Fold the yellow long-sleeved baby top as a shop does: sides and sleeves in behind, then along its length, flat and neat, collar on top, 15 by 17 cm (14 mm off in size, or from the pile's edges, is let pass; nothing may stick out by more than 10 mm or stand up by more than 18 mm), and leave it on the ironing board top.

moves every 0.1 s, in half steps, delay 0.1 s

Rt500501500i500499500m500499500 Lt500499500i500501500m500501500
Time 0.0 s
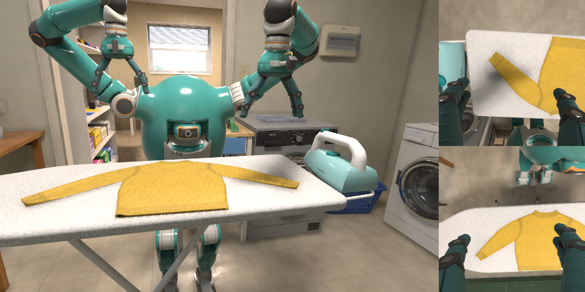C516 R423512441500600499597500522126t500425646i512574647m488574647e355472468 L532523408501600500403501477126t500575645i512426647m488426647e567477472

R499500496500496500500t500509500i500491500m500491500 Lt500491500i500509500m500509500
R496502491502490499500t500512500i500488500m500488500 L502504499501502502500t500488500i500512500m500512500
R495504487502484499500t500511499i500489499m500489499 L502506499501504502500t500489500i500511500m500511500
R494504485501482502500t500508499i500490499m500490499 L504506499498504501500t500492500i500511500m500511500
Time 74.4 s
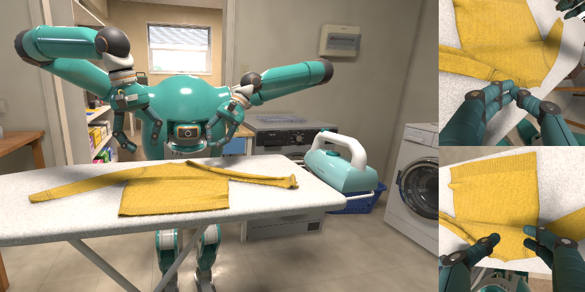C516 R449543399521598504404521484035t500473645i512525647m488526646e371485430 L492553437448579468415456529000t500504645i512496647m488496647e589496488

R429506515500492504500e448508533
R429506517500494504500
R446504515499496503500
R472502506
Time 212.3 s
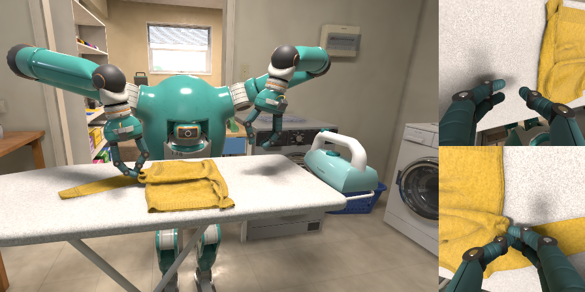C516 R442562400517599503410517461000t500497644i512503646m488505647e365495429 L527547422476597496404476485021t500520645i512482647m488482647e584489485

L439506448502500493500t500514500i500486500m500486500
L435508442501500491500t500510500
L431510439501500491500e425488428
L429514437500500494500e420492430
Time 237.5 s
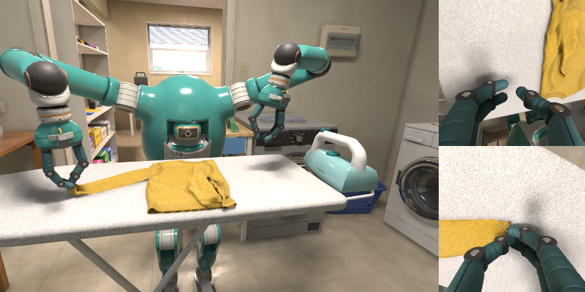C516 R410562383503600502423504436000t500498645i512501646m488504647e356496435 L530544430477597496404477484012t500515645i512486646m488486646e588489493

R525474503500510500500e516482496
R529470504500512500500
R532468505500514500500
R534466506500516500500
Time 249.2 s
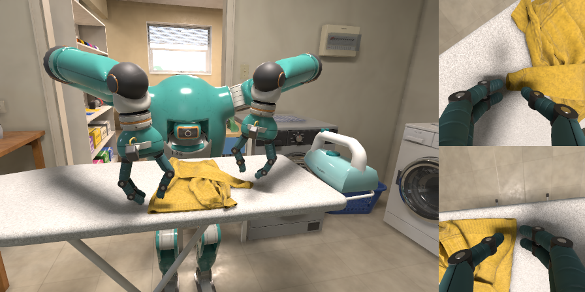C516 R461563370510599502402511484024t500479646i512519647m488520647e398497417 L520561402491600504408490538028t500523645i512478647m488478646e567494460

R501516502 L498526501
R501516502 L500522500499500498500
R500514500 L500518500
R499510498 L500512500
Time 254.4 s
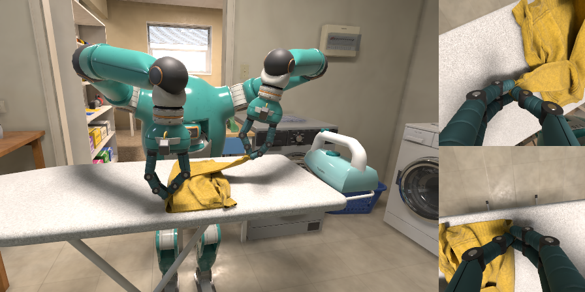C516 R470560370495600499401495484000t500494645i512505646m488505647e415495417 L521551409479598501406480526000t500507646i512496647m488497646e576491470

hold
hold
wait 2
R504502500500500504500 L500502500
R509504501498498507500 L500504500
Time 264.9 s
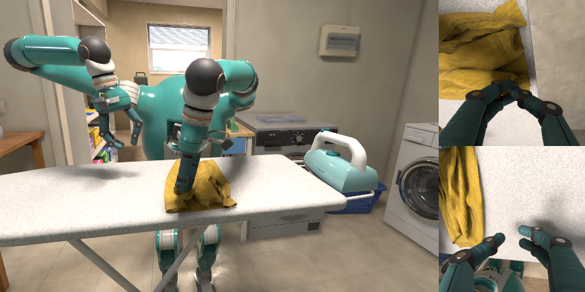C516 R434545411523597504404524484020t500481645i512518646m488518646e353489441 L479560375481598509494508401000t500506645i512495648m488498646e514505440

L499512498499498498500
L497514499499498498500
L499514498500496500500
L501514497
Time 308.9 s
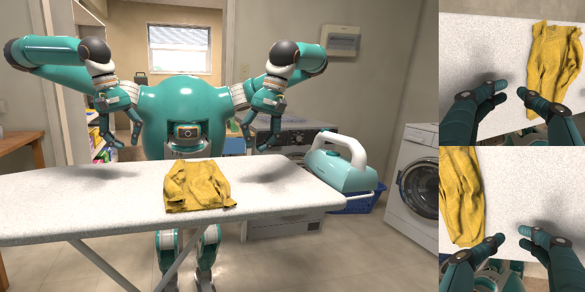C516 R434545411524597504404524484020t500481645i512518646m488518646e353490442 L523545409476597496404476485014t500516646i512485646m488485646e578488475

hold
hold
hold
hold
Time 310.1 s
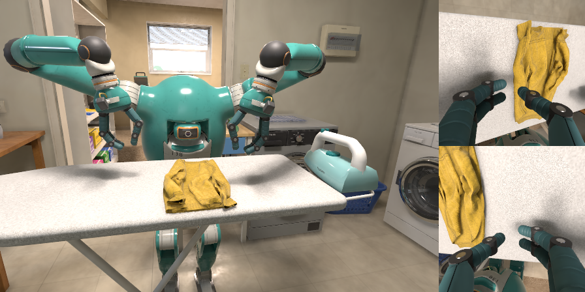C516 R434546411523597504404524484020t500481645i512518646m488518646e353490441 L514546406472596496405471485017t500518646i512484646m488483646e573489468

L442508484
L445510485
L445510485499500503500
L447510484
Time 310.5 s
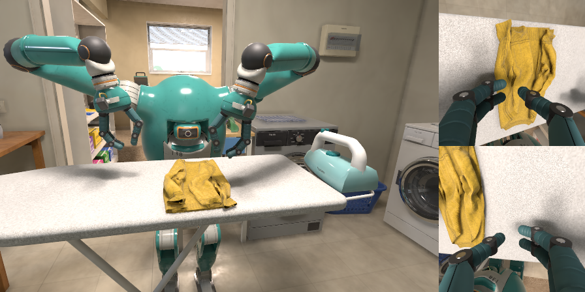C516 R434546411523597504404524484020t500481645i512518646m488518646e353489441 L500548401471596495406470485017t500518646i512483646m488483646e565488462

L447512484
L447514486
L449516485e458502473
L451520485e458504475
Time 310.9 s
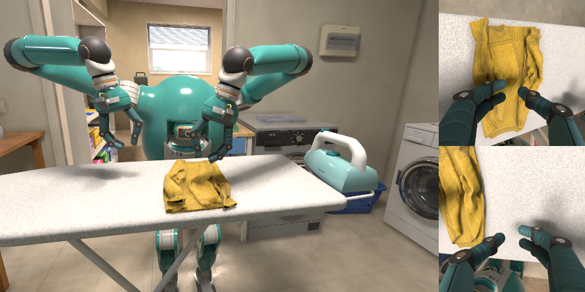C516 R434546411523597504404524484020t500481645i512518646m488518646e353489441 L489550398470595495406469485017t500518646i512483646m488483646e557489456

L454524486500500500500e461508476
L459526488
L469524491
L476524494
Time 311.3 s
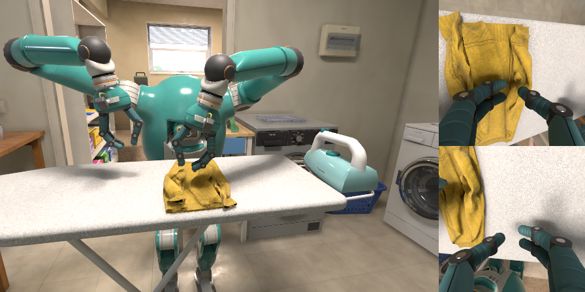C516 R434545411523597504404524484020t500481645i512518646m488518646e353489442 L479555395470595495406470485017t500518646i512483646m488483646e549491451

L486522497
L491520499
L493518498
L493518498
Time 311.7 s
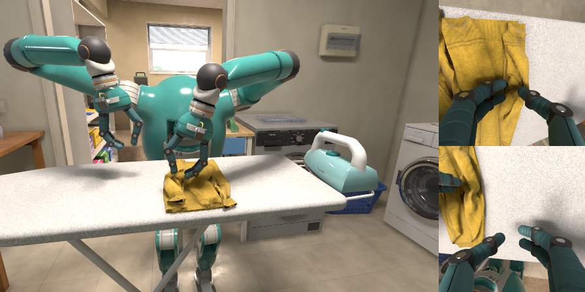C516 R434546411523597504404524484020t500481645i512518646m488518646e353489442 L475560394470595495406470485017t500518646i512483646m488483646e546493448

L496516500
L498516501
L500514500
L500512500
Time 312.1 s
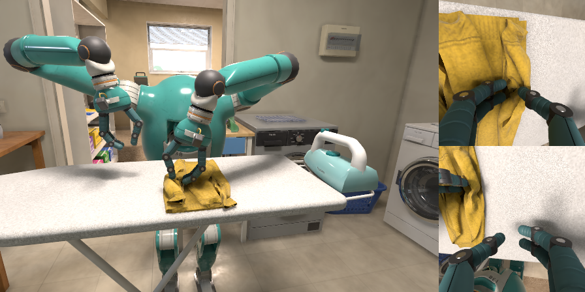C516 R434546411523597504404524484020t500481645i512518646m488518646e353489441 L474563394470595495406469485017t500518646i512483646m488483646e545495448

hold
L498502501
hold
hold
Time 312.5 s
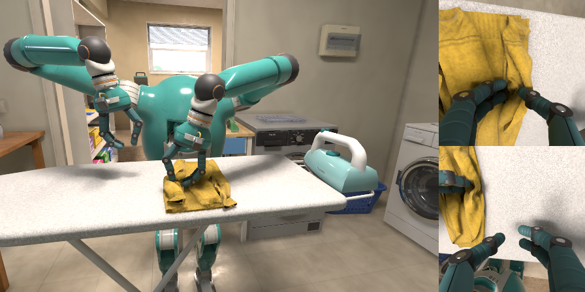C516 R434545411523597504404524484020t500481645i512518646m488518646e353489441 L474565394470595495406469485017t500518646i512483646m488483646e545495447

Lt500498500i500501500m500501500
Lt500494500i500504500m500504500
hold
Lt500494500i500504500m500505500
Lt500494500i500505500m500505500
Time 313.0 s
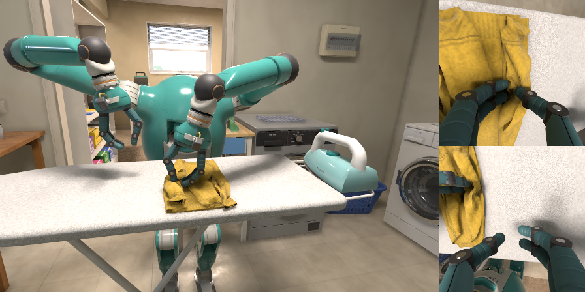C516 R434545411523597504404524484020t500481645i512518646m488518646e353489441 L474565394470595495406469485009t500513646i512487646m488486646e545495447

Lt500494500m500505500
Lt500494500i500505500m500505500
Lt500494500i500505500m500505500
Lt500495500i500505500m500505500
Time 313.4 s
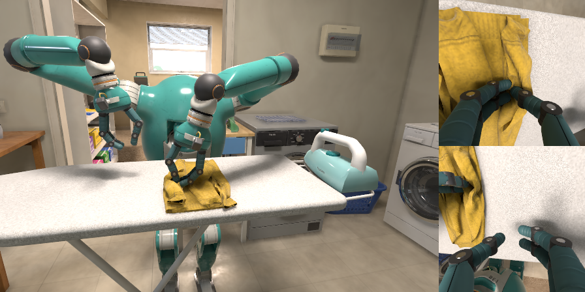C516 R434545411523597504404524484020t500481645i512518646m488518646e353489441 L474565394470595495406469485000t500506646i512491647m488492647e545495447

Li500506500m500506500
L500502500t500497498i500507499m500507499
Lt500494497i500504498m500504498
Lt500483492i500512494m500512494
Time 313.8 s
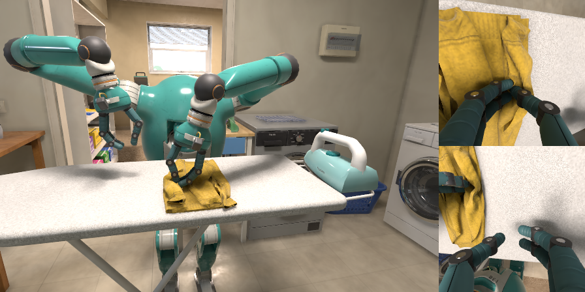C516 R434545411523597504404524484020t500481645i512518646m488518646e353489441 L474565394470595495406469485000t500507647i512494648m488494648e545495447

L500500500t500474485i500518490m500519490
Lt500469480i500523487m500524487
hold
L500502500
hold
L500502500
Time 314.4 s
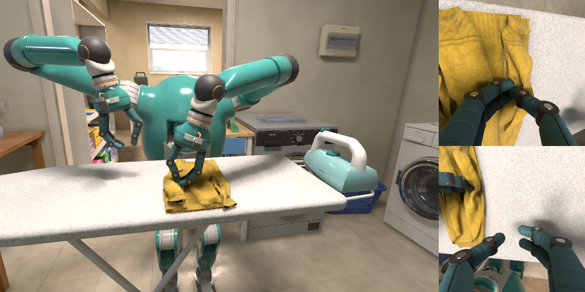C516 R434545411523597504404524484020t500481645i512518646m488518646e353489441 L474565394470595495406469485000t500504646i512494647m488494648e545496447

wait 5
L502498499
L503496501
L504494500
L505494502
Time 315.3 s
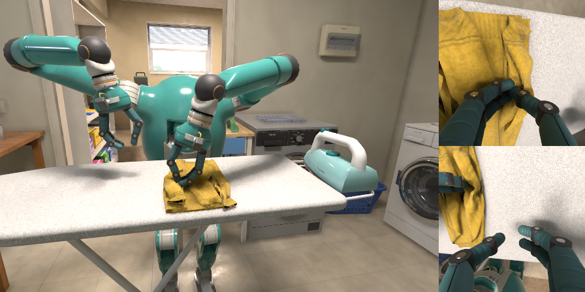C516 R434546411523597504404524484020t500481645i512518646m488518646e353489441 L474565394470595495406469485000t500504646i512494647m488494648e546495447

L505494502
L505496502
L507496502
L509498501
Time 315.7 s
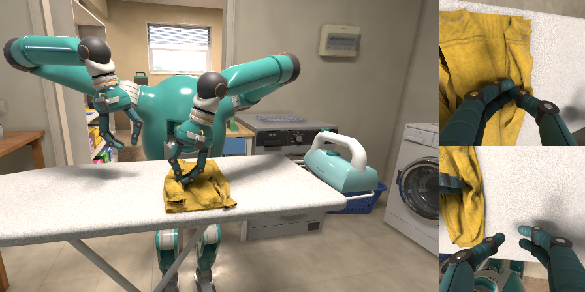C516 R434545411523597504404524484020t500481645i512518646m488518646e353489441 L475564395470595495406469485000t500504646i512494647m488494648e547495448

L510498503
L510500503
L510500505
L510500505
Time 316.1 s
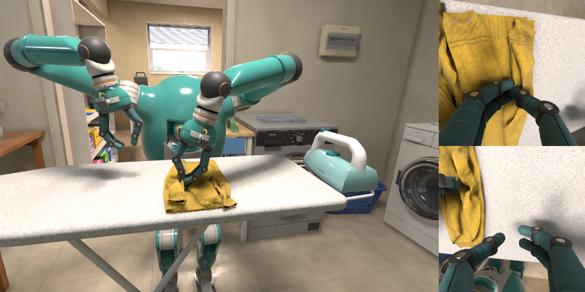C516 R434545411523597504404524484020t500481645i512518646m488518646e353489441 L478564395470595495406469485000t500504646i512494647m488494648e548495449

L512500504
L511500502
L510500503
L508500505
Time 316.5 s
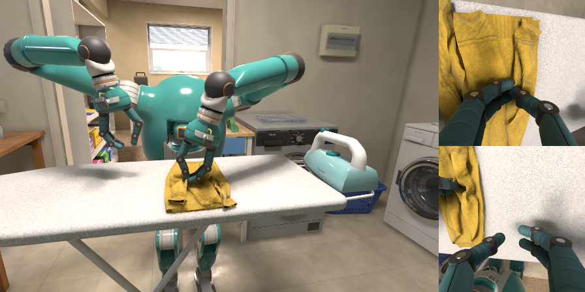C516 R434545411523597504404524484020t500481645i512518646m488518646e353489442 L480564396470595495406469485000t500504646i512494647m488494648e551494450

L508500505
L508500503
L504500500
hold
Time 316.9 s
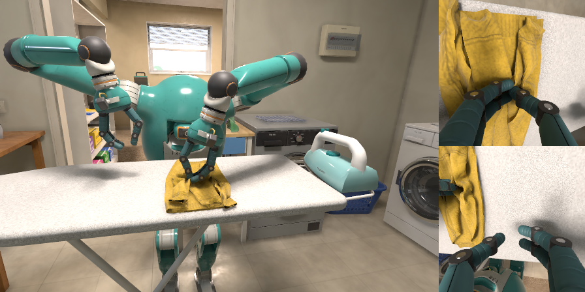C516 R434545411523597504404524484020t500481645i512518646m488518646e353489442 L482564397470595495406469485000t500504646i512494647m488494648e552494451

hold
hold
L500496500
L500492500
L500490500
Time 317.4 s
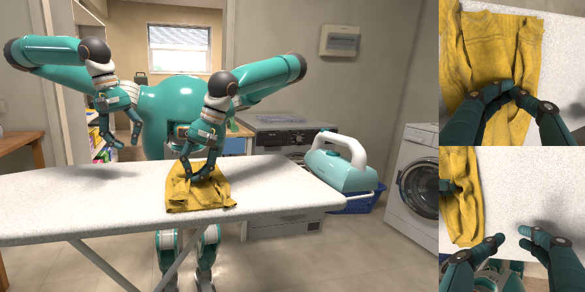C516 R434546411523597504404524484020t500481645i512518646m488518646e353489441 L482563397470595495406469485000t500504646i512494647m488494648e552494451

L502488499
L502486499e500488506
L500486500
L501486502
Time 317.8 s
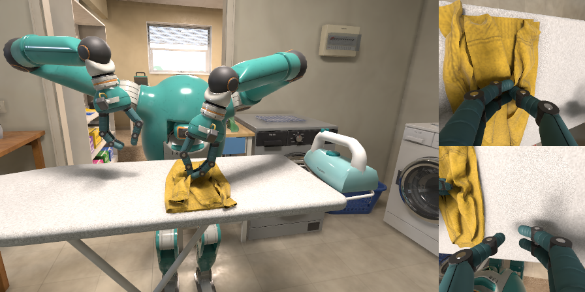C516 R434546411523597504404524484020t500481645i512518646m488518646e353489441 L482560397470595495406469485000t500504646i512494647m488494648e552493451

L501486502
L502486499
L502486499
L500486500
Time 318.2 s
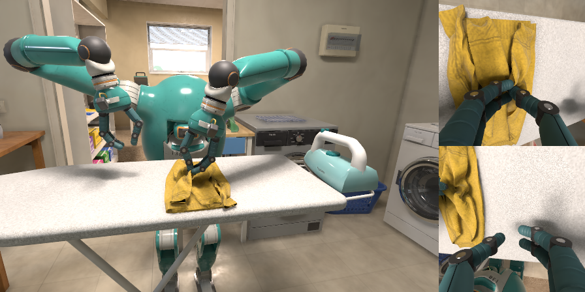C516 R434545411523597504404524484020t500481645i512518646m488518646e353489441 L482557397470595495406469485000t500504646i512494647m488494648e552491452

L500488500
L500490500
L500492500
L500494500
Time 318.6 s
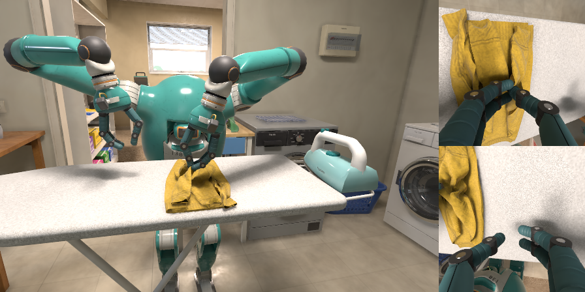C516 R434545411523597504404524484020t500481645i512518646m488518646e353489441 L482555397470595495406470485000t500504646i512494647m488494648e552490452

hold
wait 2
L503502501
L507502502
L510504503
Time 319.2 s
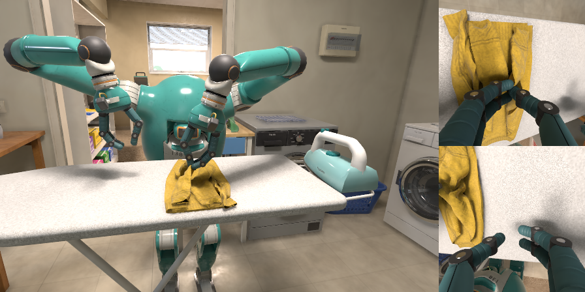C516 R434546411523597504404524484020t500481645i512518646m488518646e353489441 L482555397470595495406469485000t500504646i512495647m488494648e552490452

L510504503
L510506503
L510506503
L510508505
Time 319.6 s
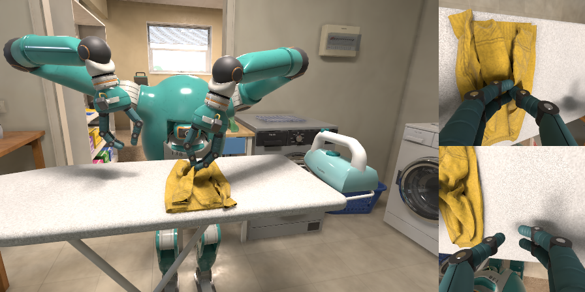C516 R434545411523597504404524484020t500481645i512518646m488518646e353489441 L484555397470595495406469485000t500504646i512495647m488494648e554491453

L510510505
L510510503
L510510503
L510512503
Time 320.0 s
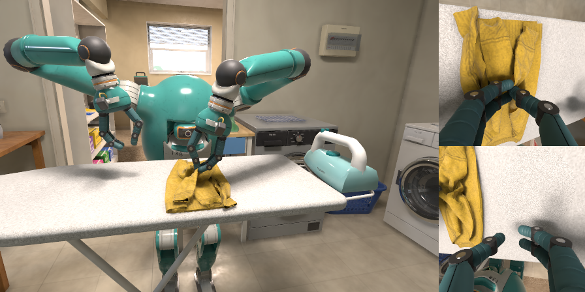C516 R434545411523597504404524484020t500481645i512518646m488518646e353489441 L486557398470595495406469485000t500504646i512495647m488494648e556491454

L508514503
L508514503
L508514503
L506514504
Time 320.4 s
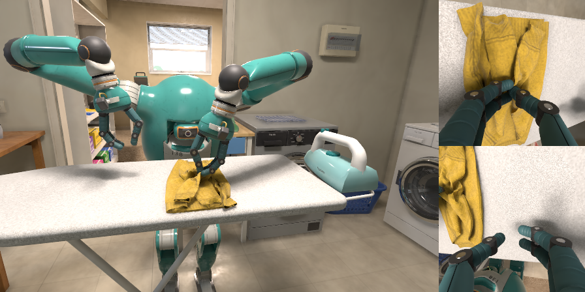C516 R434546411524597504404524484020t500481645i512518646m488518646e353489442 L488560399470595495406469485000t500504646i512495647m488494648e558492454

L505514502
L505512502
L503510501
L501506502
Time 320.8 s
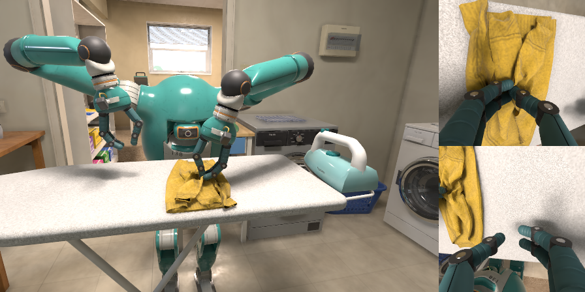C516 R434546411523597504404524484020t500481645i512518646m488518646e353489442 L489563400470595495406469485000t500504646i512495647m488494648e559494455

hold
L500500500
hold
R501500497
R508500488500502500500
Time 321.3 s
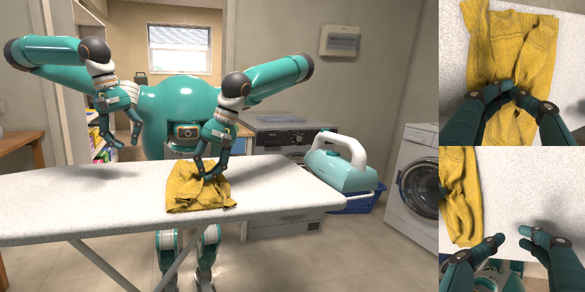C516 R434545411523597504404524484020t500481645i512518646m488518646e353489441 L490564400470595495406469485000t500504646i512495647m488494648e559494455

R517500478501506502500
R525502469501506504500
R528502466502506506500
R531504464500508504500e544484475
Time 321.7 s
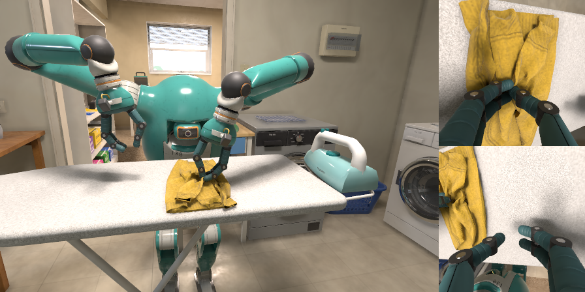C516 R438546406522598504403522488020t500481645i512518646m488518646e358488438 L490564400470595495406469485000t500504646i512495647m488494648e559494455

R533504464500508504500
R534504461500508504500
R536508460500508504500
R538510460500506504500
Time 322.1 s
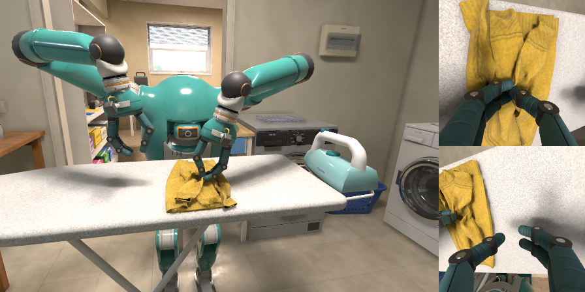C516 R445547398518598503402519494020t500481645i512518646m488518646e368486432 L490564400470595495406469485000t500504646i512495647m488494648e559494455

R539510461500506504500
R539510461
R541510463501504502500
R542512464
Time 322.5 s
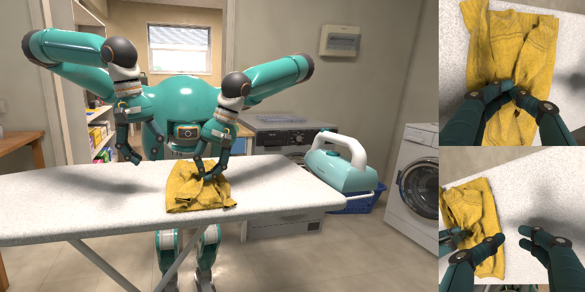C516 R454549390516599503401516497020t500481645i512518646m488518646e379486426 L490564400470595495406469485000t500504646i512495647m488494648e559494455

R543514466e551504482
R545518468 Le498496501
R547520467
R544522470
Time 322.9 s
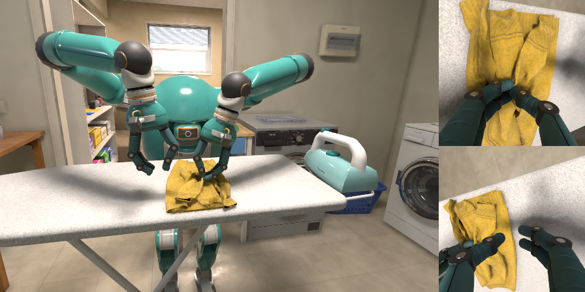C516 R463552382515599503401515498020t500481645i512518646m488518646e391488422 L490564400470595495406469485000t500504646i512495647m488494648e559494455

R542524475
R534524483
R525522488
R514520492
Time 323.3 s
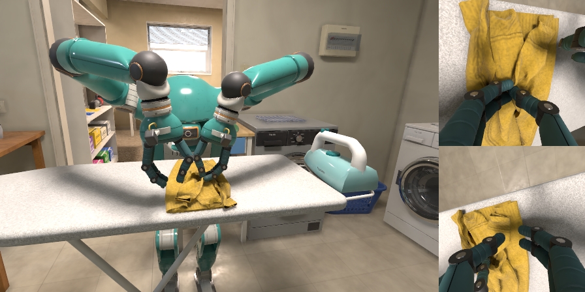C516 R471557378515599503401515498020t500481645i512518646m488518646e401492418 L490564400470595495406469485000t500504646i512495647m488494648e559493455

R511520496
R507518497
R506518498
R504516499
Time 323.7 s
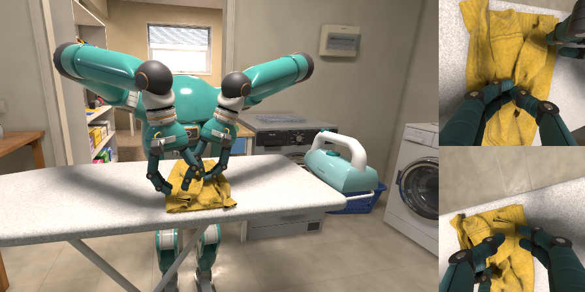C516 R474561377515599503401515498020t500481645i512518646m488518646e404494417 L490564400470595495406469485000t500504646i512495647m488494648e559493455

R504516499
R502514499
R500510500
R501506502
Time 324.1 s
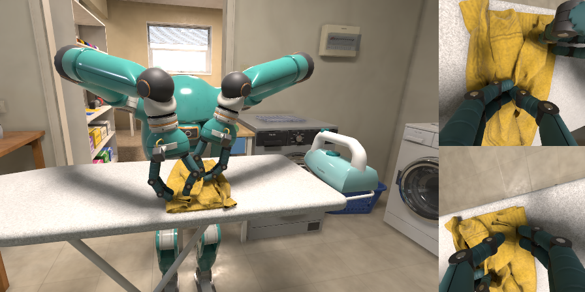C516 R474565376515599503401515498020t500481645i512518646m488518646e404496416 L490564400470595495406469485000t500504646i512495647m488494648e559493455

hold
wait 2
Rt500504500i500496500m500496500
hold
Rt500504500i500495500m500496500
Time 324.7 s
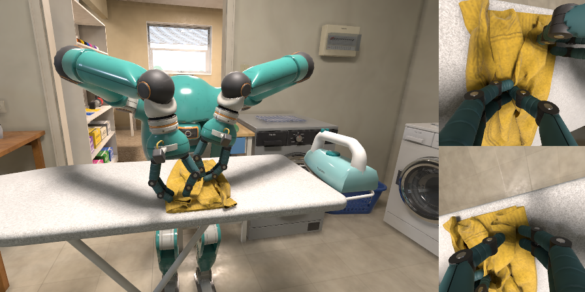C516 R474565376515599503401515498019t500482645i512517646m488518646e404496416 L490564400470595495406469485000t500504646i512495647m488494648e559493455

Rt500504500i500495500m500496500
Rt500504500i500495500m500496500
Rt500504500i500495500m500496500
Rt500504500i500495500m500496500
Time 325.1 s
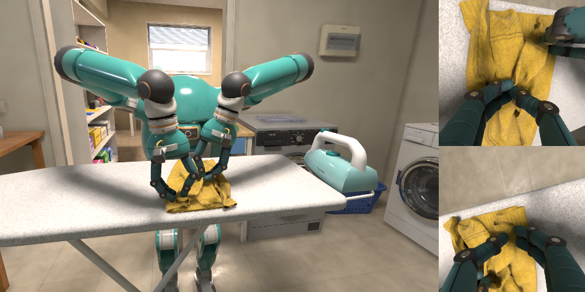C516 R474565376515599503401515498008t500487645i512511647m488513646e404496416 L490564400470595495406469485000t500504646i512495647m488494648e559493455

Rt500504500i500495500m500496500
Rt500504500i500495500m500496500
Rt500504500i500495500m500495500
Rt500504500i500495500m500495500
